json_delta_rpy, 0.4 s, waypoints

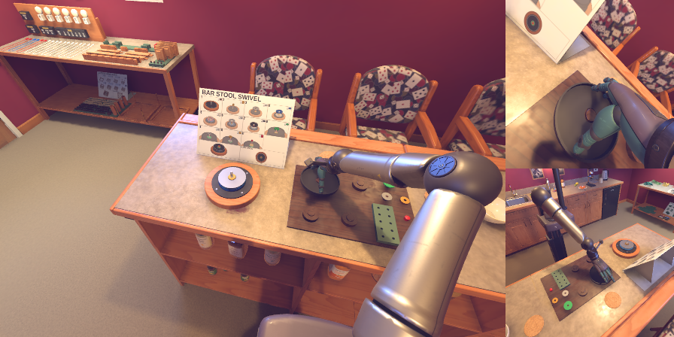R 689 48 39, -6 3 -100, 98 21 -5, 96, tips 12 -17 121, 23 116 120, 5 153 102, -17 117 118, -39 126 82. Base. Camera 23 171 774, 67 15 -73, 22 -98 0

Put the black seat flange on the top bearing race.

{"arm": {"position": {"x": 1.0, "y": 0.3, "z": 6.0}, "thumb": {"thumb_x": 3.2, "thumb_y": -18.0, "thumb_z": -9.9}, "index": {"index_x": 1.2, "index_y": 5.2, "index_z": -3.2}, "middle": {"middle_x": -0.2, "middle_y": -0.5, "middle_z": 0.5}, "ring": {"ring_x": -2.2, "ring_y": 12.2, "ring_z": -6.9}, "little": {"little_x": 0.1, "little_y": 0.1, "little_z": -0.1}}, "base": {"forward": -0.1, "left": 0.0, "turn_left": 0.0}}
